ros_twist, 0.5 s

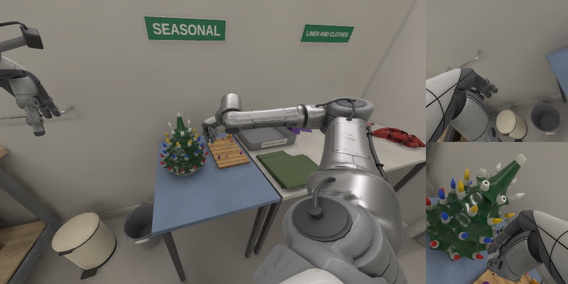R 608 -411 209, 4 -10 -99, 99 13 3, 2, tips 17 41 133, 26 62 136, 6 57 133, -11 47 60. L 628 72 444, 0 0 -100, -100 0 0, 104, tips 9 10 133, 25 -112 135, 6 -113 135, -11 -113 131. Base. Head -37 33. Camera 126 -56 590, 67 -51 -55, -61 -80 0

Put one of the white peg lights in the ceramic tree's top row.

right_twist: {linear: {x: -0.011, y: 0.188, z: 0.104}, angular: {x: -0.27, y: -0.06, z: 0.22}}
right_gripper: {position: 0.000}
right_thumb: {thumb_x: -0.004, thumb_y: 0.001, thumb_z: 0.000}
right_index: {index_x: 0.000, index_y: 0.000, index_z: 0.000}
right_middle: {middle_x: 0.000, middle_y: 0.000, middle_z: 0.000}
right_ring: {ring_x: 0.000, ring_y: 0.000, ring_z: 0.000}
left_twist: {linear: {x: 0.001, y: 0.000, z: 0.000}, angular: {x: 0.00, y: 0.00, z: 0.00}}
left_gripper: {position: 0.104}
left_thumb: {thumb_x: 0.000, thumb_y: 0.000, thumb_z: 0.000}
left_index: {index_x: 0.000, index_y: 0.000, index_z: 0.000}
left_middle: {middle_x: 0.000, middle_y: 0.000, middle_z: 0.000}
left_ring: {ring_x: 0.000, ring_y: 0.000, ring_z: 0.000}
cmd_vel: {linear: {x: 0.000, y: 0.000}, angular: {z: 0.000}}
head: {pan: 0.00, tilt: 0.00}
